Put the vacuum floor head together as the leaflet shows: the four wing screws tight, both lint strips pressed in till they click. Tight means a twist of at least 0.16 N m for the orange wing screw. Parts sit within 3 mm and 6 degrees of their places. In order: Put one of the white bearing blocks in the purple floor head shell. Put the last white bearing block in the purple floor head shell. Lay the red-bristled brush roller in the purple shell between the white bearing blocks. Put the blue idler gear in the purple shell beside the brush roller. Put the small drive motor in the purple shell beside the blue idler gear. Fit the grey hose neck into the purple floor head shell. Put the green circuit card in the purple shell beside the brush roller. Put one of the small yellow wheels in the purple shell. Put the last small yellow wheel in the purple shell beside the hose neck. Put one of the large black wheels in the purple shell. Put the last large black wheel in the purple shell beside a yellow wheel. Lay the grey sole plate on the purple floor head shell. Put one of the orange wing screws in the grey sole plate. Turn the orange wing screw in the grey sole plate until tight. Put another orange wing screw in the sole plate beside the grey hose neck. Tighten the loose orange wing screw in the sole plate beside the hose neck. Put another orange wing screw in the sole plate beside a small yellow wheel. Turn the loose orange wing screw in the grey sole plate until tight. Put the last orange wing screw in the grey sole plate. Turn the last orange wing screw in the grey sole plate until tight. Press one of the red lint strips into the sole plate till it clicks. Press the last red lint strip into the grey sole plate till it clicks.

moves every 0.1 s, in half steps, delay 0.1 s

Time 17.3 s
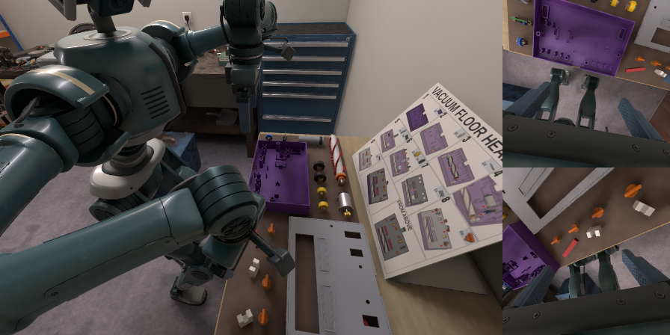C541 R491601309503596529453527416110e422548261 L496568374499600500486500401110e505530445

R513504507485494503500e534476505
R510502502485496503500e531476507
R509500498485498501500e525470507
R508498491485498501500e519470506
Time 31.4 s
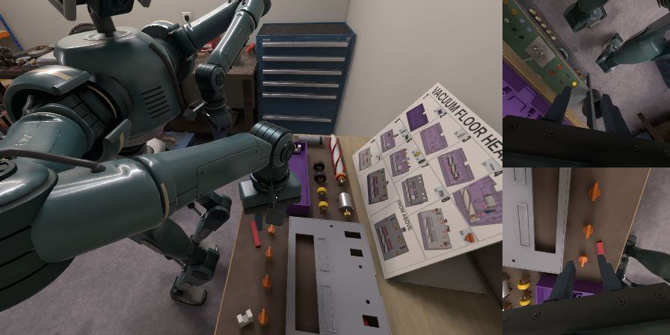C541 R501609316501600500404501474036e446534269 L470607400500600501448499585048e501518459

R454508369498482502500
R457510378498484502500
R464508394498486502500
R471510416498488502500
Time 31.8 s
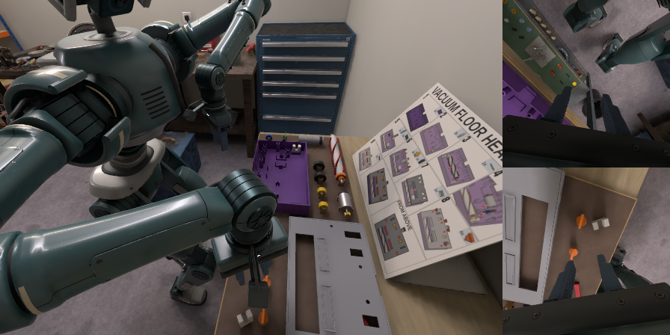C541 R493611292500600500407500462036e425542261 L470607400500600501448499585048e501518459

R480514440500492502500
R487512465500496502500
R496506483
hold
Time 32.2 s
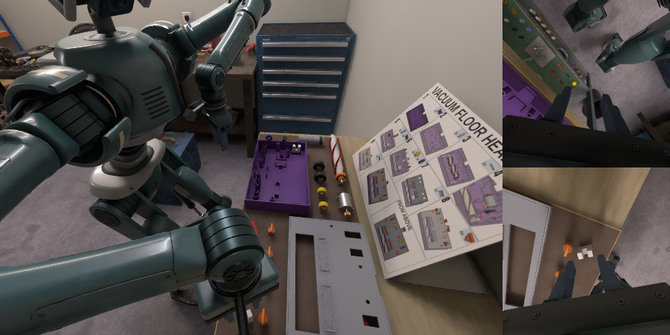C541 R490613283500600500409500458036e419545261 L470607400500600501448499585048e501518459

hold
hold
R502510500
R502522500500498500500
R500526500
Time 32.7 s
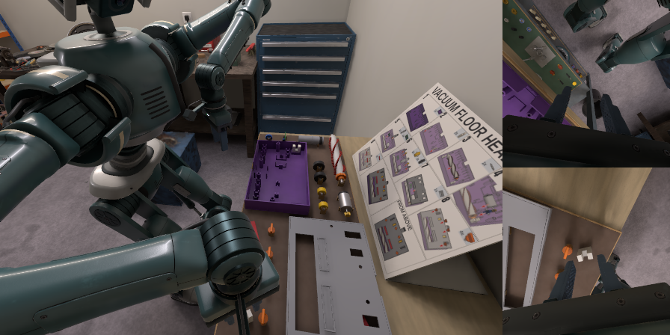C541 R490615283500600499409499458036e420545261 L470607400500600501448499585048e501518458

R500524500
R500518500
R502514500500500500485
hold
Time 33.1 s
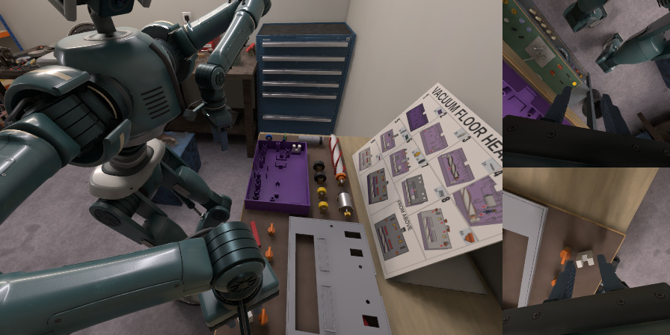C541 R490619283499600499409499458034e421546261 L470607400500600501448499585048e501518458

R500502500
hold
hold
R500500500500500500495
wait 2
R500484500 L521494498500494500500
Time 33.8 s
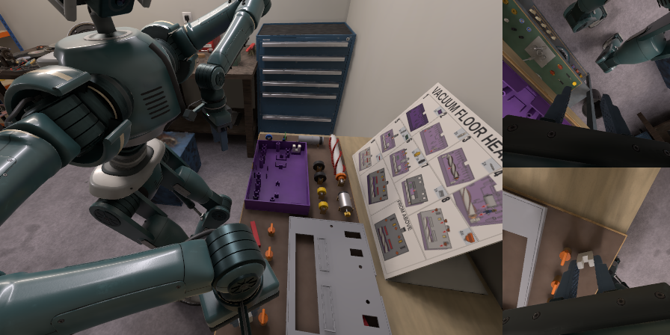C541 R490619283499600499409499458025e421546261 L470607400500600501448499585048e501518458

R500466500 L544488497500488500500
R500444502 L570488497500482500500
R499432504 L593492497500476500500
R508446518500504500500 L609494497500470500500
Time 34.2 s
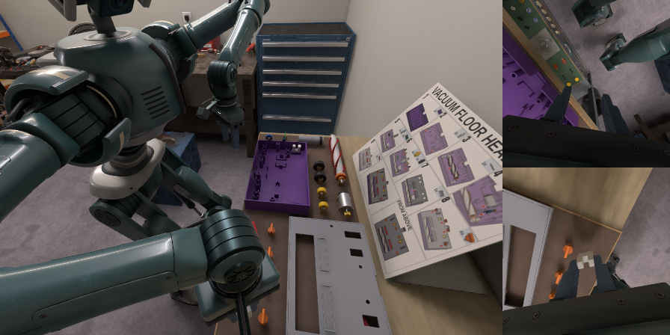C541 R490609283500600499409500458025e419545261 L484605399499600500438499578048e501519465

R520468539500510500500 L620498495500468498500
R534482562500516500500 L624500494500468498500
R544488581500520500500 L626502496500468498500
R551490597500524500500 L624504496498468500500e509516488
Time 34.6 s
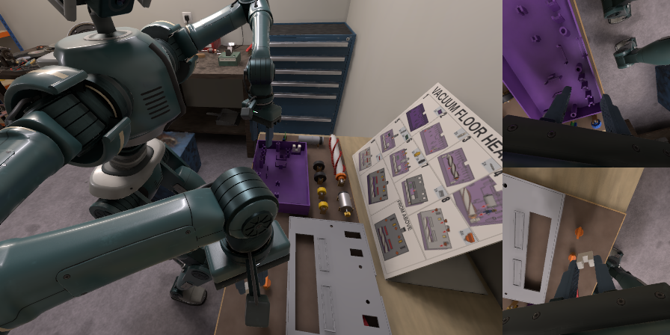C541 R495604293500600499406499466025e425542261 L507605399499600501423499564048e501522468

R555492606500528498500 L624506496498468498500e511518478
R558494609502528498500 L624506494500468498500
R556496608502528498500e599470554 L622510494500468498500
R558498611500528498500e601474565 L624512492500466498500
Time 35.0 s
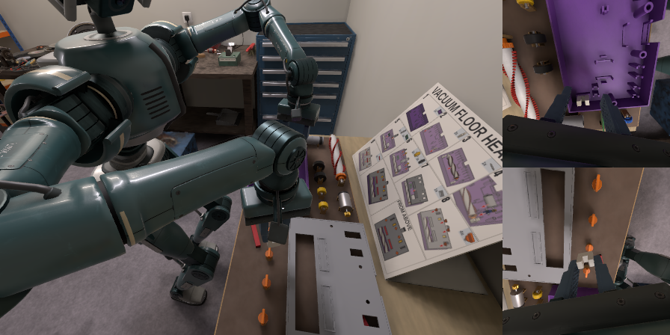C541 R508602318500600499401500488025e451533271 L536606398499600500409499541048e505529461

R558500613500530498500e597480572 L622514494500466498500
R552506601502526500500e583488571 L608514495500472498500
R546508590502524498500 L592516493498476498500
R536508571502518498500 L567518494498482498500
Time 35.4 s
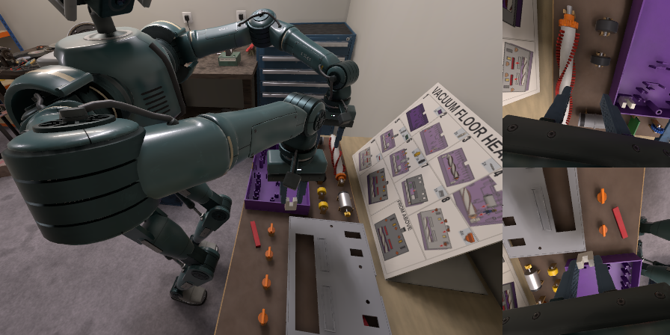C541 R519603339500600499400500507025e469530287 L559609397498600500402498520048e507538448

R529510555500514498500 L544518495500488498500
R519516535500510500500 L521510496
R510522519 L507504497
R505532507
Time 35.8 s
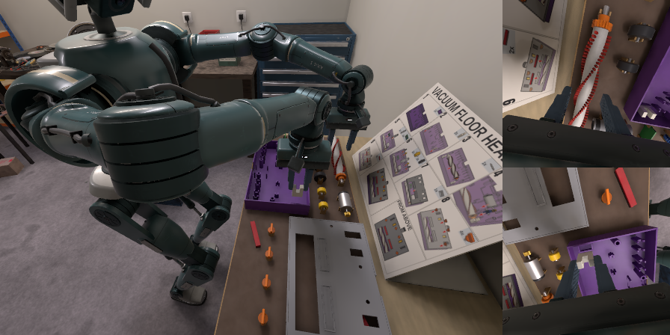C541 R524607348500600499401500515025e476532294 L565612397499600500401499515048e507543442

R502542500
R500540498
R500530498
R500516500500502498500
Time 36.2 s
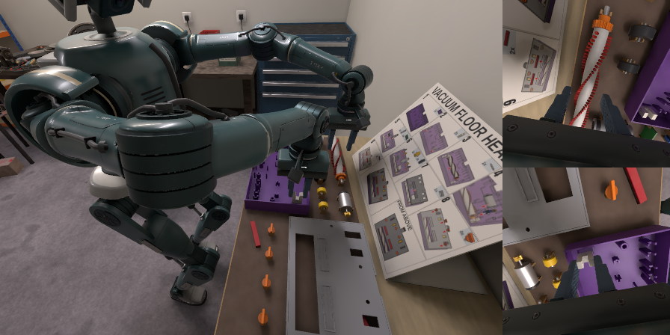C541 R524614348500600499401500515025e477536294 L565612397499600500401499515048e507543442

hold
R498500500500500500500
R500498500
hold
R500502498
R498504498
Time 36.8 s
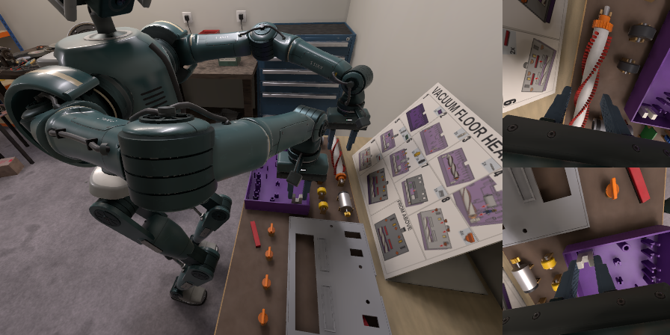C541 R524615348500600499401500515025e477536294 L565612397499600500401499515048e507543442

R498506498
R498506500
R500508500
R500508500
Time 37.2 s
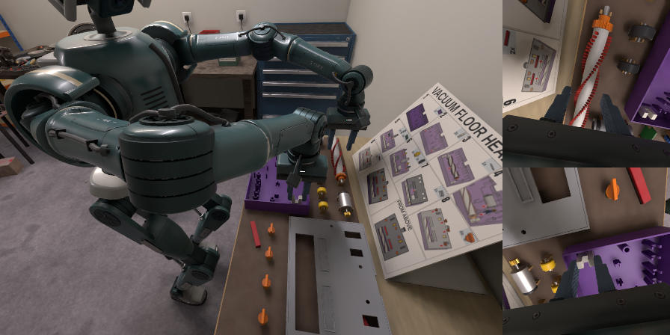C541 R523616348500600499401500515025e477537294 L565612397499600500401499515048e507543442

R500510500
R500510500
R500508500
hold
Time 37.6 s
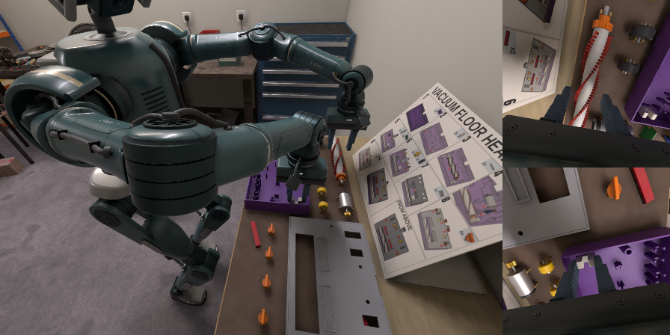C541 R524618348500600500401500515025e477538294 L565612397499600500401499515048e507543442

hold
R500500500500500500515
R500500500500500500506
hold
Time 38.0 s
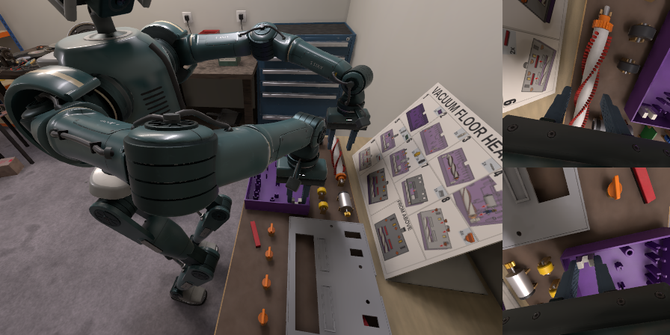C541 R524619348500600500401500515032e477538294 L565612397499600500401499515048e507543442

R500494500 L500504500
R500488500 L498508500
R500478500 L498516500
R500472500 L500526500
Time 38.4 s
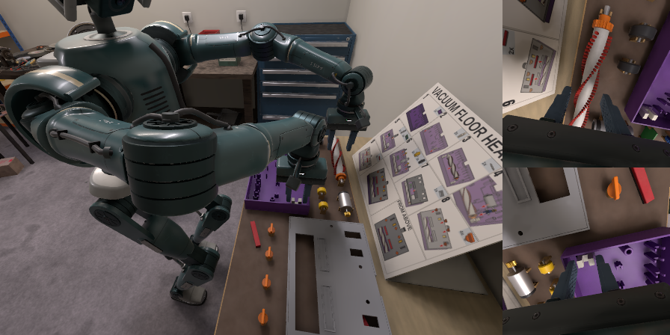C541 R523617348500600499401500515031e477537294 L565613397499600500401499515048e507544442

R500474498500508500500 L500530500
R502482492500520500511 L500528500
R504488489500538500500e496486499 L500520500
R506488483500552500500e493482496 L500516500500500500483
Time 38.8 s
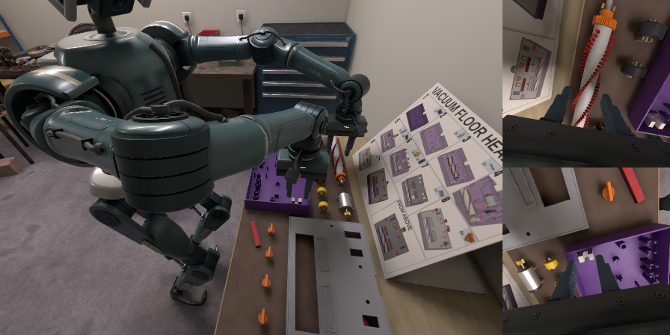C541 R524612347501600499402501522034e476535293 L565618397499600500401499515048e508546441

R506490481500564500500 L500510500
R507490477500572500500
R507490475500576500500 L500500498
R507490475500576500500
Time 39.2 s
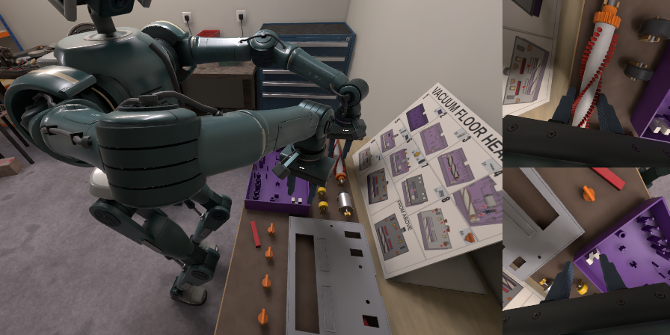C541 R525610342500600499426501568042e474532292 L565620397499600500401499515034e508548441

R507492475500574500500
R507492475500574500500 L500500500500500500496
R509494475500576500500e493488496
R509494475500578500500e494486499
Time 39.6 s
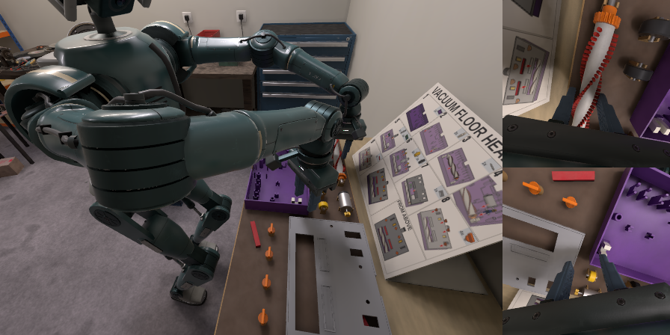C541 R527608337500600499473501596042e472530290 L565620397499600500401499515034e508548441

R507494477500576500500
R507494475500576500500
R507496475500574500500
R507498477500576500500
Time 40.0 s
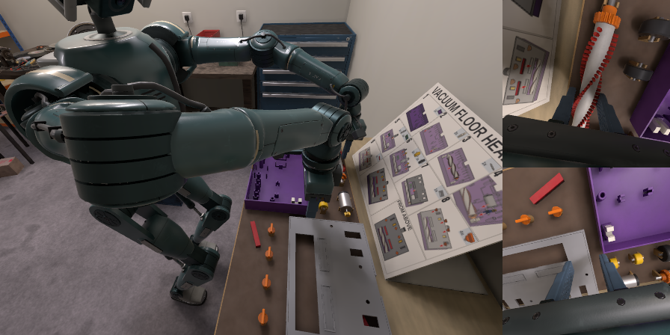C541 R529607332500600499528501596042e471529289 L565620397499600500401499515034e508548441

R507498477500576500500
R509498475500576500500
R509500475500576500500e498490502
R507502475500576500500
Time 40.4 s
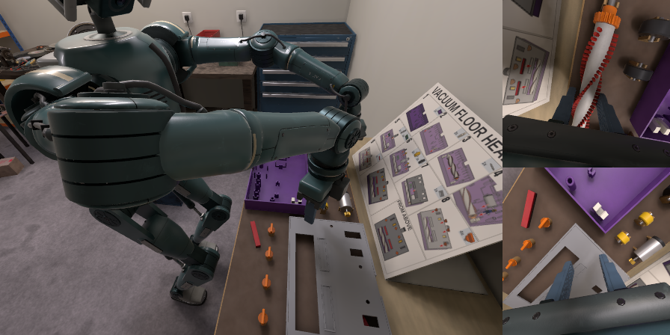C541 R530607327500600499575500566042e470527289 L565620397499600500401499515034e508548441

R507500475500576500500e495504493
R507500475500576500500e494512489
R507504477500570500500
R506506481500560500500
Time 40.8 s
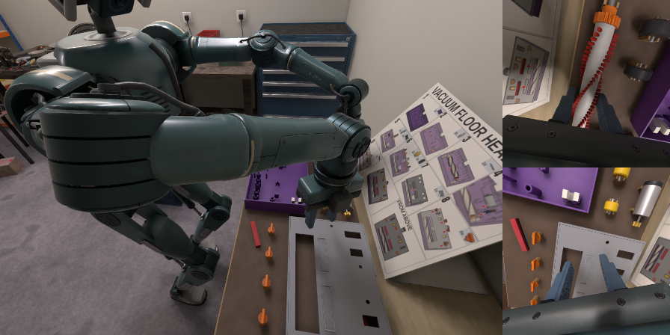C541 R532607321500600499599500516042e469528287 L565620397499600500401499515034e508548441

R505508487500544500500
R504508491500532500500
R501506494500518500500
R500502498
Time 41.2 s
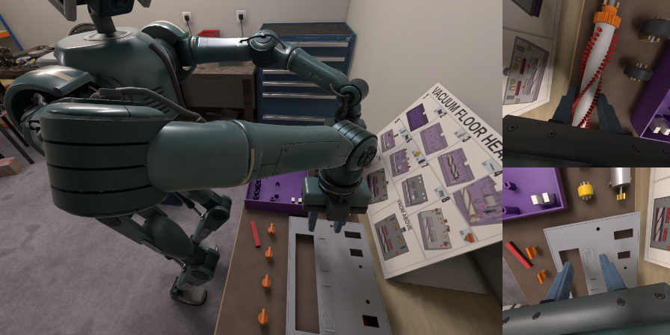C541 R533608319500600499599500486042e469529287 L565620397499600500401499515034e508548441

hold
hold
L500486500
L500468500
L500446500
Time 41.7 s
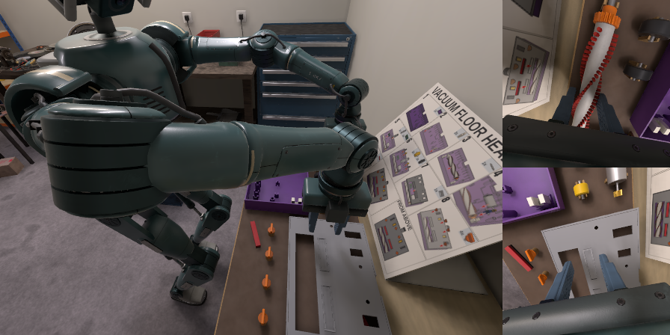C541 R533608319500600499599500485042e469529287 L565619397499600500401499515034e508546441

L498438500500502502500
L492450498500512502500
L482474496500526500500
L473488492500544500500
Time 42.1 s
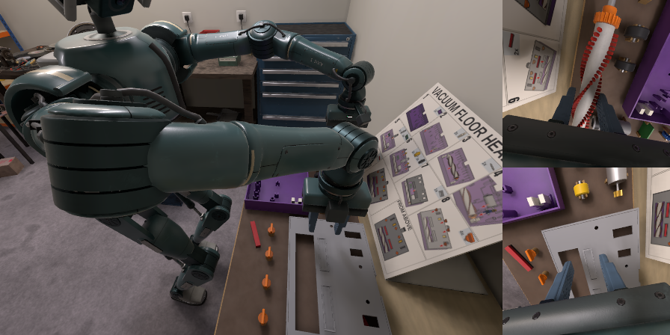C541 R533608319500600499599500485042e469529287 L564608396498600500402499521034e507540444

L466490489500560500500
L457490489500570500500
L454492486500576500500
L454492486500578500500
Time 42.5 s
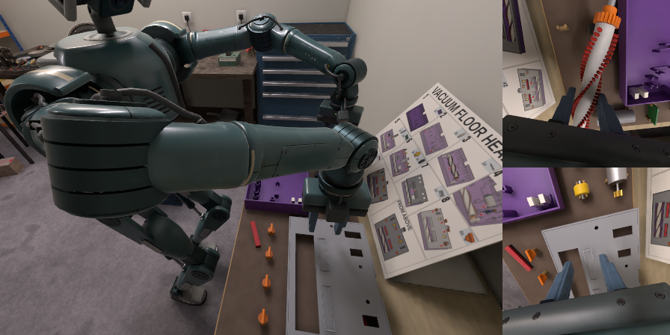C541 R533608319500600499599500485042e469529287 L556606394499600500422499562034e507537449

L456494486500578502500
L458494485500580502500
L460496485500582500500
L463498484500580500500
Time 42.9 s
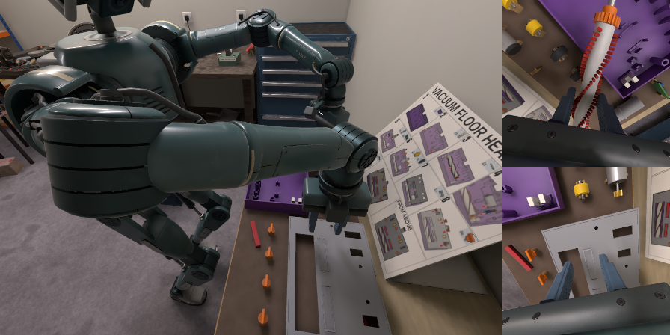C541 R533608319500600499599500485042e469529287 L548605391499600500462500593034e507536452

L465498484500580500500e500494498
L465498482502580500500
L469498481500580500500
L471500482500580502500
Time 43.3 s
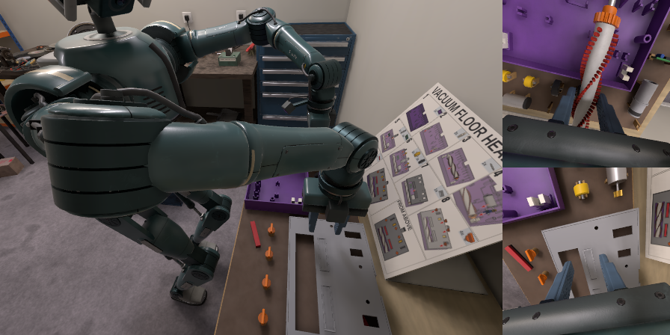C541 R533608319500600499599500485042e469529287 L539604387499600500528500596034e507535452

L475502482500580502500
L477502483500580500500
L478504481500582500500
L479504481500582500500
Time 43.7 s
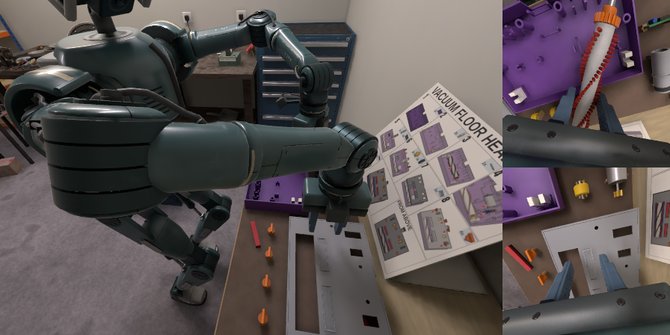C541 R533608319500600499599500485042e469529287 L534605384499600500577501564034e507537451

L481506482500578500500
L483506482500572500500
L487506483500566500500
L490508488500554502500
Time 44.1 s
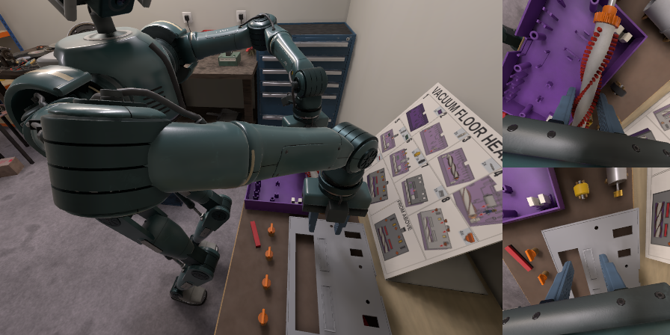C541 R533608319500600499599500485042e469529287 L530606380499600501599501514034e507539449

L492508490500542502500
L495510493500526500500
L497512495500514500500
L498520500500506500500
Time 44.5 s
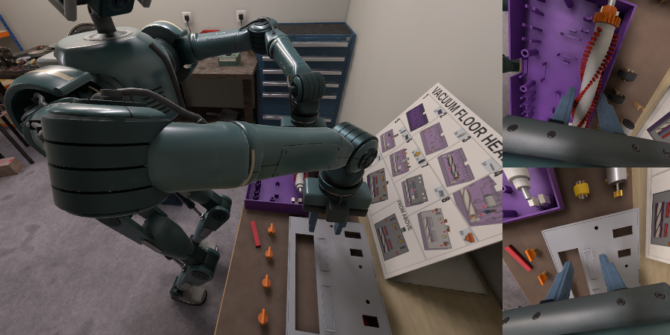C541 R533608319500600499599500485042e469529287 L529608378499600501599502487034e508541447

L500526500
L500522500
L500516500
hold
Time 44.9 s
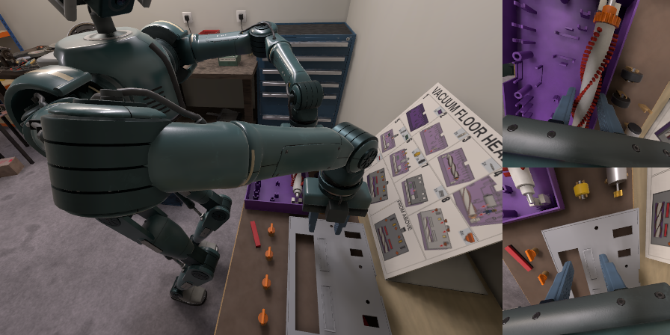C541 R533608319500600499599500485042e469529287 L529613378498600501599502485034e508543447

hold
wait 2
L502502500
L502504500498502500500
L500506500
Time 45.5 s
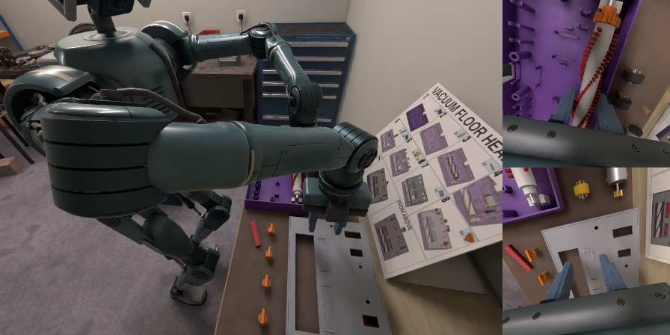C541 R533608319500600499599500485042e469529287 L529614378499600501599502485034e508544447

L500506500
L500506500
L500506500
L500508500
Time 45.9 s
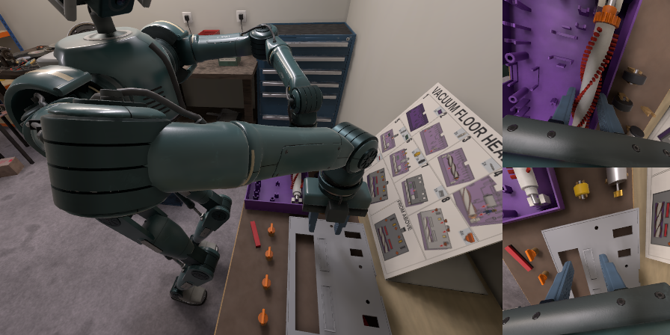C541 R533608319500600499599500485042e469529287 L529615378499600500599501485034e508544447

L500510500
L500510500
L498510500
L498512500
